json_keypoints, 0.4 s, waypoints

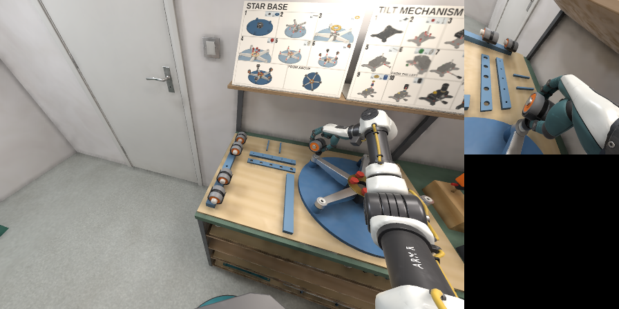R 615 -544 154, 26 12 -96, 87 40 28, 46, tips 15 16 124, 23 77 125, 8 77 125, -10 43 56, -22 42 51. Base. Head -13 35. Camera 139 -25 608, 72 -18 -67, -22 -98 2
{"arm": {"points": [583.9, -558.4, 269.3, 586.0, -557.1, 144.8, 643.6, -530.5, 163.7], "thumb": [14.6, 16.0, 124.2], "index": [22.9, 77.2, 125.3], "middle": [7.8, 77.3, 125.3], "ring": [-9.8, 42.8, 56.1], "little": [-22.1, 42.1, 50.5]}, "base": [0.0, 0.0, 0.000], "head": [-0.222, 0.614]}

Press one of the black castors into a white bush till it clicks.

{"arm": {"points": [584.3, -557.5, 264.4, 592.6, -553.3, 142.0, 637.6, -532.5, 156.7], "thumb": [21.6, 73.5, 96.2], "index": [19.9, 44.2, 114.4], "middle": [4.8, 45.2, 112.0], "ring": [-9.9, 43.0, 56.1], "little": [-21.5, 41.3, 50.9]}, "base": [-0.1, -0.2, 0.000]}
